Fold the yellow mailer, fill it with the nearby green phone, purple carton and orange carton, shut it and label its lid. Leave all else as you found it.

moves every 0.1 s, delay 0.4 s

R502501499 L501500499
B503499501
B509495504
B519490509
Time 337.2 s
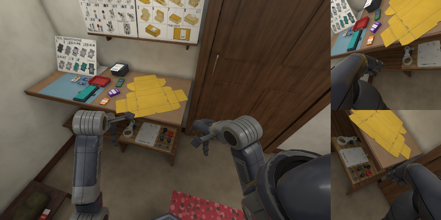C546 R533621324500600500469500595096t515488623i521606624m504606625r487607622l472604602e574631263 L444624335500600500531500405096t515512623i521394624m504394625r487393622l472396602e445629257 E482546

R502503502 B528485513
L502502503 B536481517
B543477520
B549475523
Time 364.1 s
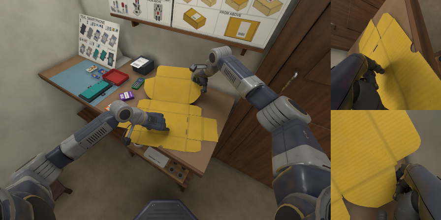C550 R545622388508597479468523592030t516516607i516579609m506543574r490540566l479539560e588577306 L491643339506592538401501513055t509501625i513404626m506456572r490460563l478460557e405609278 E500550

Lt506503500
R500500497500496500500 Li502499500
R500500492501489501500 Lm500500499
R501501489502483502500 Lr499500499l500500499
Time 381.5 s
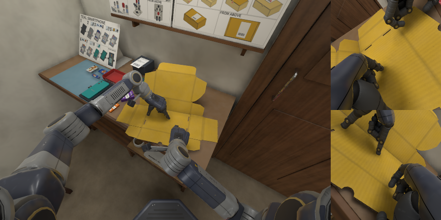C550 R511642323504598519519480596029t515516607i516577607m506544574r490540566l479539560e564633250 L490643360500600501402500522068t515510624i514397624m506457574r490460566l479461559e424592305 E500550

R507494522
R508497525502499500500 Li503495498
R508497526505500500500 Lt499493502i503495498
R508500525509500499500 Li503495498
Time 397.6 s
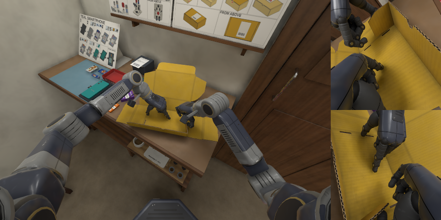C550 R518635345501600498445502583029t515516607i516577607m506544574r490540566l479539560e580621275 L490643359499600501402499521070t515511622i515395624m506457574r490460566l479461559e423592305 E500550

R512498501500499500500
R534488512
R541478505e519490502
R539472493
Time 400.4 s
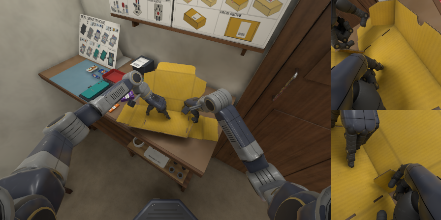C550 R528635356501600498465502594029t516516607i516577608m506544574r490540566l479539560e581619278 L490643359499600501402499521070t515511622i515395624m506457574r490460566l479461559e424592305 E500550

R531482476501498501500 Li503498499
R532484484500495501500 Li503498499
R525493488500490501500
R517500489502486502500
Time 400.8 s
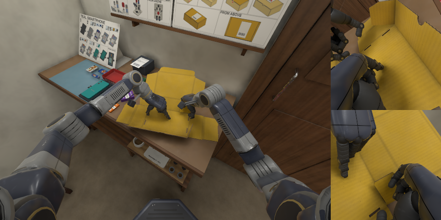C550 R530633357500600499465501594029t516516607i516577607m506544574r490540566l479539560e582618278 L490643359499600501402499521070t515511622i515395624m506457574r490460566l479461559e424592304 E500550

R513503487503484502500
R513504487503483502500
R513504487502483502500
R513504487502484503500
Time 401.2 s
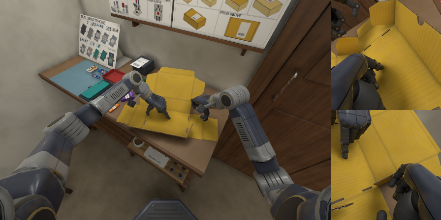C550 R540629351498600501452498588029t516516607i516578607m506544574r490540566l479539560e586620270 L490644359499600501402499521070t515511622i515395624m506457574r490460566l479461559e423592305 E500550

R513504486502484503500
R513504486503483502500
R514504486503483503500e507498493
R514506485502484503500
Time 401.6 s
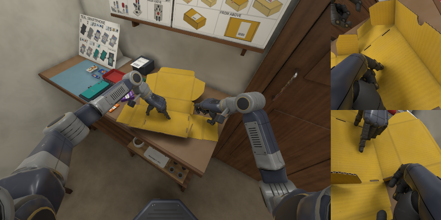C550 R545631345494600504431493572029t516516607i516578607m506544574r490540566l479539560e588622263 L490644359499600501402499521070t515511622i515395624m506457574r490460566l479461559e423592305 E500550

R516512485502484504500
R516518484503484505500
R517523483503485507500
R517526484503487508500
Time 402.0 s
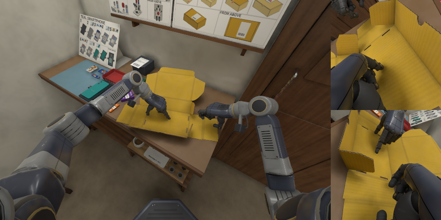C550 R551632339488599507416487552029t516516607i516578607m506544574r490540566l479539560e589623258 L490644359499600501402499521070t515511622i515395624m506457574r490460566l479461559e423592305 E500550

R511517490502492505500
R504506497
hold
R500501500500500500500 Li503497499
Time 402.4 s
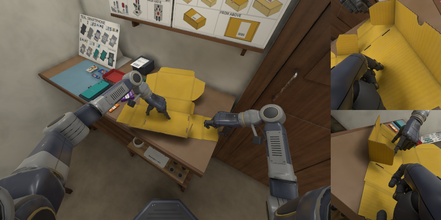C550 R557642332477597508408475531029t516516607i516578607m506544574r490540566l479539560e587625252 L490644360499600501402499521070t515511622i515395624m506457574r490460566l479461559e423592305 E500550

hold
hold
R500504496
R498509493499500500500 Li503498499
R497510492 Li503498499
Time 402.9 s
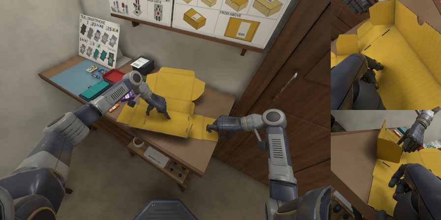C550 R558643331475596508408474529029t516516607i516578607m506544574r490540566l479539560e587626251 L490644359499600501402499521070t515511622i515394624m506457574r490460566l479461559e423592305 E500550

R497509492 Li503498499
R497506496500501500500 Li503498499
R495503500 Li503498499
R495501501 Li503498499
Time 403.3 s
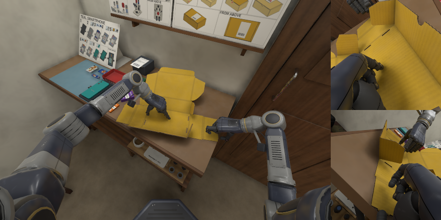C550 R557645329475597507408474529029t516516607i516578607m506544574r490540566l479539560e584627249 L490644360499600501402499521070t515511622i515394624m506457574r490460566l479461559e423592305 E500550

R495501501 Li503498499
R495501501 Li503498499
Rt499502499 Li503498499
R496499500t499503499
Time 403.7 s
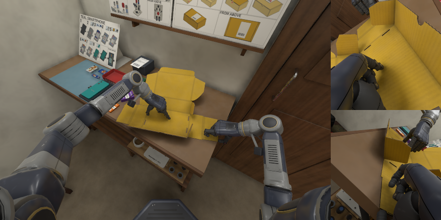C550 R555647327475597508408474530030t517515607i516578607m506544574r490540566l479539560e582628248 L490644360499600501402499521070t515511622i515395624m506457574r490460566l479461559e423592305 E500550

R496497500t499504499
R495493501500499500500
R493488501499499499500t499505497
R490482502t498506496
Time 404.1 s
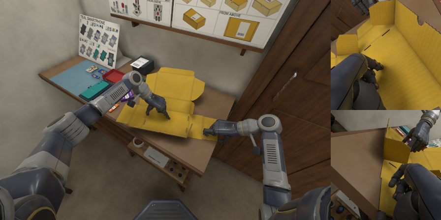C550 R555647328476597508408475530032t517514608i516578607m506544574r490540566l479539560e581628248 L490644360499600501402499521070t515511622i515395624m506457574r490460566l479461559e423592305 E500550

R490480502t499502498e511494509 Li503497499
R487481503t500499500
R484483504t500497501
R482486504 Li503498499
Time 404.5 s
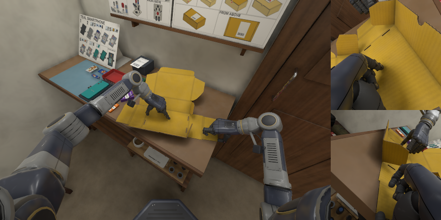C550 R553643328477597507408476530028t516517607i516578607m506544574r490540566l479539560e583627250 L490644359499600501402499521070t515511622i515395624m506457574r490460566l479461559e423592305 E500550

R484490504 Li503498499
R491496503 Li503498499
Li503498499
Li503498499
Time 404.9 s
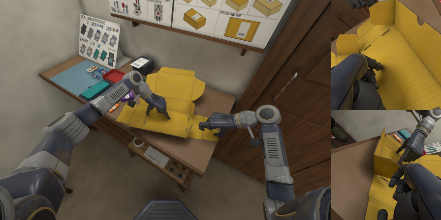C550 R546634329477597507408476530029t516517606i516578607m506544574r490540566l479539560e586625254 L490644359499600501402499521070t515511622i515394624m506457574r490460566l479461559e423592305 E500550

Li503498499
R504502501 Li503498499
R518508512500500499500 Li503498499
R533515523500501497500 Li503498499
R537521526500501497500 Li503498499
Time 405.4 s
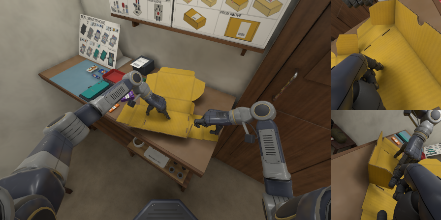C550 R543632330477597507408476530029t516516607i516578607m506544574r490540566l479539560e586625255 L490644359499600501402499521070t515511622i515394624m506457574r490460566l479461559e423592305 E500550

R532525523500500497500 Li503498499
R519525515
R507522506500500499500
R499513502e500500502
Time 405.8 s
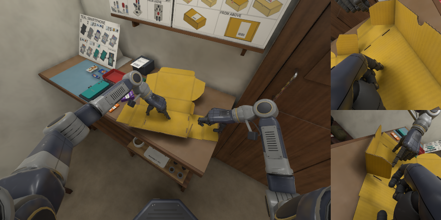C550 R552637337479598507407478530029t516516607i516578607m506544574r490540566l479539560e591622259 L490644359499600501402499521070t515511622i515394624m506457574r490460566l479461559e424592305 E500550

R494504502e501499503
R492503502e499499504
R491503502t500501500
R492503501
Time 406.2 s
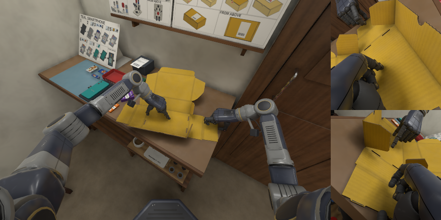C550 R559646343481598506407480530029t516516607i516578607m506544574r490540566l479539560e592621261 L490644359499600501402499521070t515511622i515394624m506457574r490460566l479461559e423592305 E500550

Rt500504499
R493504500
Rt499505498
Rt499506498
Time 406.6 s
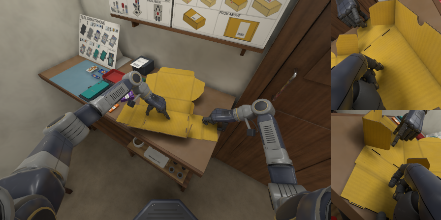C550 R557646344483598506407482531032t516513608i516578607m506544574r490540566l479539560e591620262 L490644360499600501402499521071t515511622i515395624m506457574r490460566l479461559e423592305 E500550

R493502500
R494500500t499507498
R493498501
R493496501t499508497
R492493500
R492492500t498508496
Rt498508495
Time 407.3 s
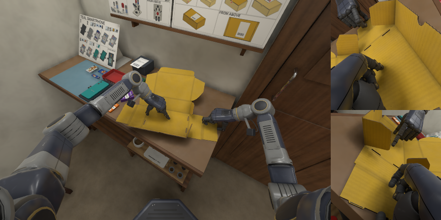C550 R557646344483598506407482531032t517514608i516578607m506544574r490540566l479539560e591620262 L489644360499600501402499521071t515511622i515395624m506457574r490460566l479461559e423592305 E500550

Rt498508495
Rt498508495 Li503496498
Li503496498
hold
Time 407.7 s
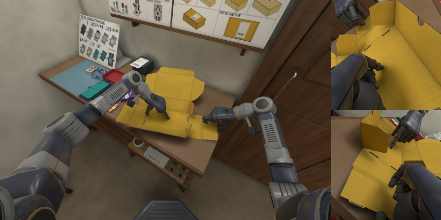C550 R557643344483598506407481531031t516515608i516578607m506544574r490540566l479539560e592620262 L489644360500600501402499521071t515512622i515395624m506457574r490460566l479461559e423592305 E500550

R492500501
R490494502
R487487502501499503500t499505496 Li503495498
R484485502t499504497
